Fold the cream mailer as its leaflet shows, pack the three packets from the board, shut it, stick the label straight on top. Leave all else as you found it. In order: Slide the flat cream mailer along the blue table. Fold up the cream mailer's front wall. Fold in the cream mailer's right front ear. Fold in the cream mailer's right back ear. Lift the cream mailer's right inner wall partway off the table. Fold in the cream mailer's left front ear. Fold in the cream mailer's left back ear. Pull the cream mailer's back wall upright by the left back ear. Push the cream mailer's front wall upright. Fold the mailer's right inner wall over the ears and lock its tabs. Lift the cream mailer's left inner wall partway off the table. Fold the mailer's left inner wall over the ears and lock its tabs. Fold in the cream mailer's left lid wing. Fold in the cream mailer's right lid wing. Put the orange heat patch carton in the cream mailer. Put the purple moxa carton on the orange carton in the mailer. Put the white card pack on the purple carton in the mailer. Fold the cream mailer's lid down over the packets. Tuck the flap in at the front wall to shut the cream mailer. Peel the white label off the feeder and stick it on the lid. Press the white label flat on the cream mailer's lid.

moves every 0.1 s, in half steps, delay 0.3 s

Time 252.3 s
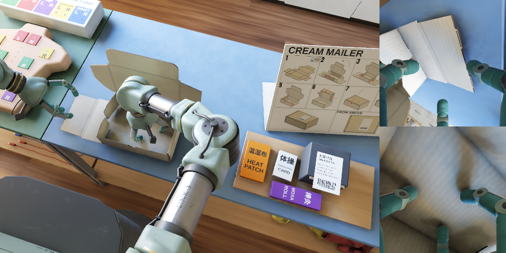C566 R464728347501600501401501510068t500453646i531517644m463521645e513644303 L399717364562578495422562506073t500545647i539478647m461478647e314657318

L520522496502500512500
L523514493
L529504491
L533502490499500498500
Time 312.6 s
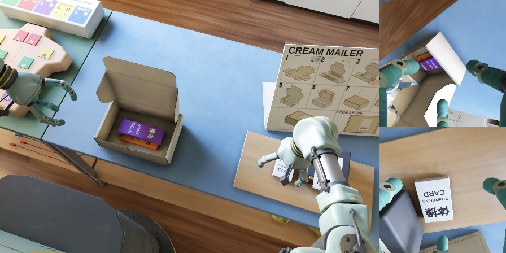C566 R571716313500600500449500586120t500432647i559534647m441534647e561633247 L407690347556582489424556533073t500545647i539478647m461478647e311630325

hold
hold
hold
hold
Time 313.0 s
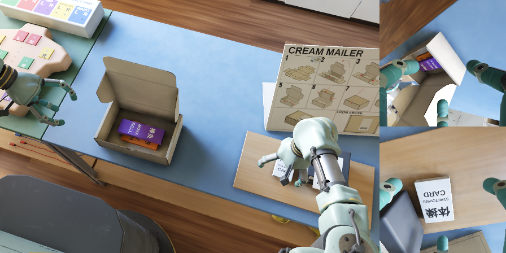C566 R571716313500600500450500587120t500432647i559534647m441534647e561633247 L407690347556582489424556533073t500545647i539478647m461478647e311630325

R498496499
R496496499
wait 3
R502518499
R504540501
R504554501
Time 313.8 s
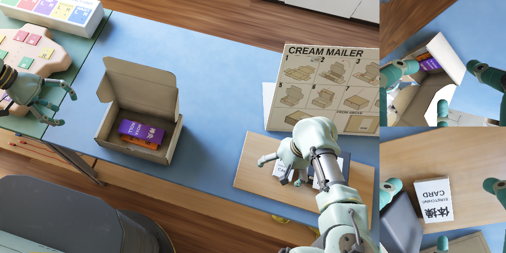C566 R570716313500600500450500587120t500432647i559534647m441534647e561633247 L407690347556582489424556533073t500545647i539478647m461478647e311630325

R502552501
R500536500
hold
hold
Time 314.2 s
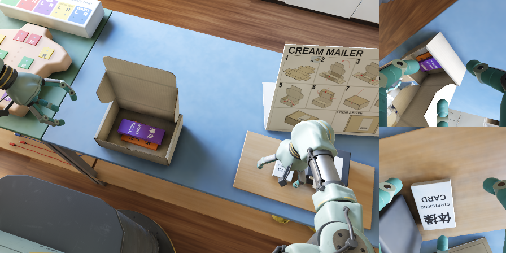C566 R571722314500600500450500587120t500432647i559534647m441534647e560636249 L407690347556582489424556533073t500545647i539478647m461478647e311630325

hold
hold
R499496496500498500500t500507500i497499500m504498500
R500496494500496500500t500515500i491495500m510494500
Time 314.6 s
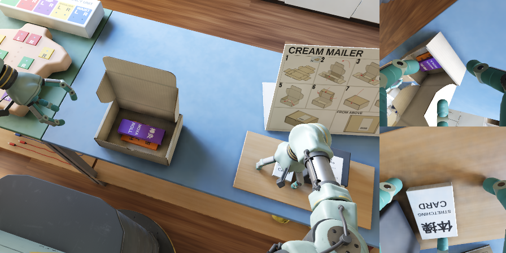C566 R571726314500600500450500587120t500432647i559534647m441534647e559638250 L407690347556582489424556533073t500545647i539478647m461478647e311630325

R501496491i491495500m511494500
R501496491500494500500t500507500i491495500m510494500
R501496491500494500500t500490500i491494500m497502500
R501496491500494500500i490494500
R501498491500494500500i490494500
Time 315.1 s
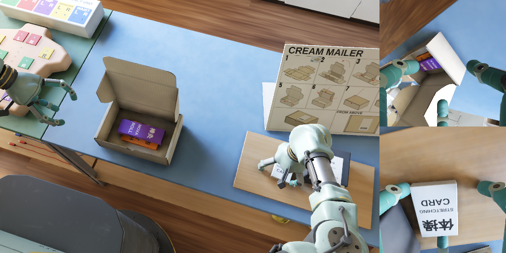C566 R571726313500600500449500586098t500445647i551530647m450529647e559638249 L407690347556582489424556533073t500545647i539478647m461478647e311630325

R500498494500494500500i490494500
R500498494500492500500i489494500
R501498491i489494500
R501498491499494498500t500509500i498499499m503499500
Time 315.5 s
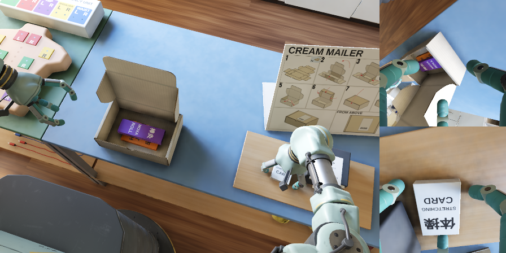C566 R572726312500600500446500584100t500435647i540523647m447531647e560638248 L407690347556582489424556533073t500545647i539478647m461478647e311630325

R501498491499494498500t500514500i495497498m510495500
R501498491502492499500t500518500i491494497m516491500
R501496491t500515499i488493496m516490499
R501496491500494500500t500513499i488493497m515491499
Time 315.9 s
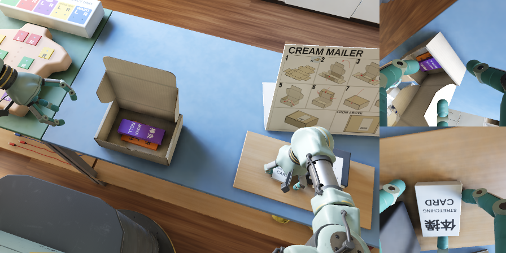C566 R572726311500600500443500582090t500439647i532519647m447531647e560638248 L407690347556582489424556533073t500545647i539478647m461478647e311630325

R500496494500494500500t500513498i486492496m514492498
R500496494
Rm514494498
R499498496i486491495
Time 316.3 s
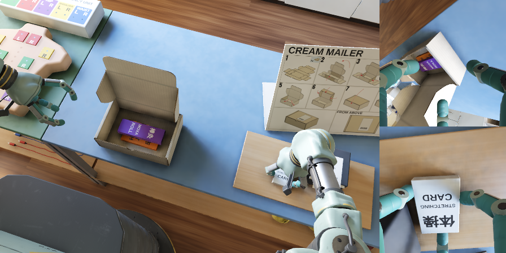C566 R573726310500600500440500580071t500451647i528516645m457524647e560638246 L407690347556582489424556533073t500545647i539478647m461478647e311630325

hold
hold
hold
hold
R492480500
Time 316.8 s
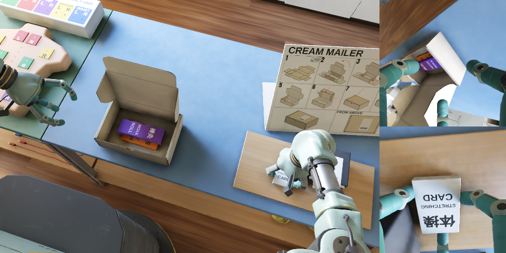C566 R573726310500600500439500579070t500452646i527516646m457525647e560638246 L407690347556582489424556533073t500545647i539478647m461478647e311630325

R484462503
R473444506i486490495m514495498
R465438509
R471450507
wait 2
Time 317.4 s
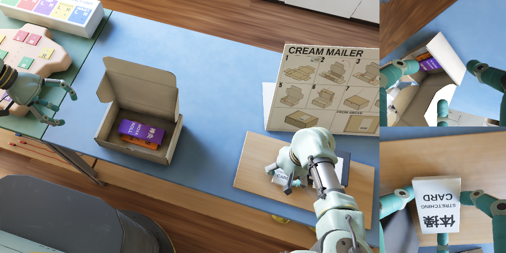C566 R571722310500600500439500579070t500452646i527516646m457525647e561636245 L407690347556582489424556533073t500545647i539478647m461478647e311630325

hold
R498496499
Re499496511
hold
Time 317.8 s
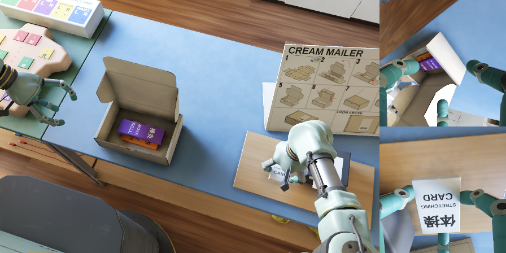C566 R568716311500600500439500579070t500452646i528516646m458526646e562634244 L407690347556582489424556533073t500545647i539478647m461478647e311630325

hold
hold
hold
R486458502500498500500 Lt500504500i504498500m496498500
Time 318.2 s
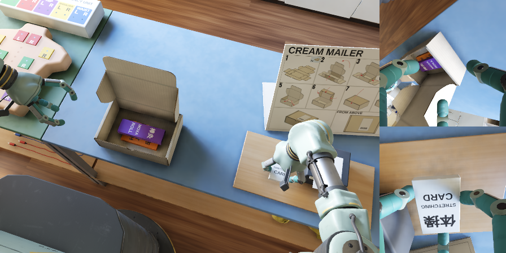C566 R567716311500600500439500579070t500452646i528516646m458526646e562633245 L407690347556582489424556533073t500545647i539478647m461478647e311630325

R470422505500494500500 L501494504498500499500t500512500i511494500m489494500
R437410505500484500500 L509476535489490497500t500520500i518490500m482490500
R407428503500472500500 L516458574480480496500t500522500i520488500m480488500
R379454501500460500500 L526442605473470494500t500516499
R365472501500452500500 L530436620469466493500
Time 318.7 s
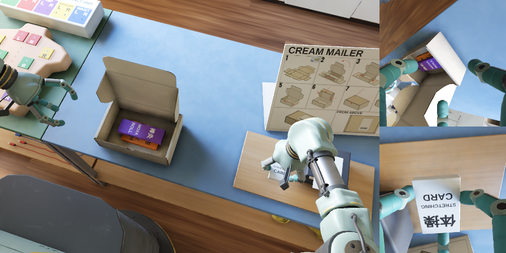C566 R565710312500600500437500578070t500452646i528516646m458526646e562629244 L408690348556582488424557533088t500552647i545474647m455474647e311630326

R354482501500448500500 L535436621467464493500
R351484499500448500500 L537440616467462493500t500501500
R349486498500446500500 L544448610467462493500e584482550
R349486498500446500500t501510499i485491494m513496498e478498572 L548458604467462493500
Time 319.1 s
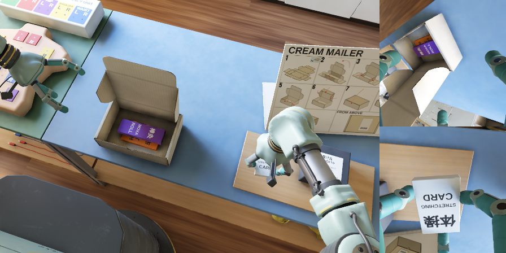C566 R550703312500600500425500566070t500452646i528516646m458526646e562628245 L411683361560579486423561516126t500571646i561465647m439464647e317628330

R349486498500446500500 L555468598467462495500
R351486499500446500500 L561474592469462495500e605510543
R356488500498446501500 L571482581470462497500e609526536
R363490504498446501500 L579486566470464497500e611536529
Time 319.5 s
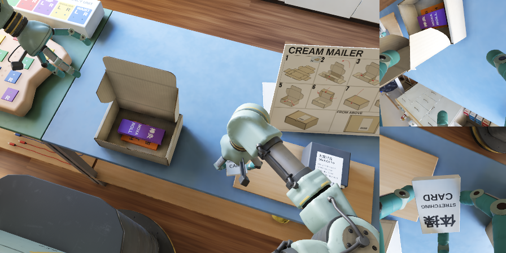C566 R527701313500600500409500542070t500452646i528516646m458526646e560628252 L417675379565574484424564489127t500572646i562464647m438464647e329625338

R376492511498446501500 L593490543472466498500e608532524
R390496515501446502500 L604492520472468498500
R400498520501446502500 L618492496476472497500
R406500522501446502500 L627492476479476498500
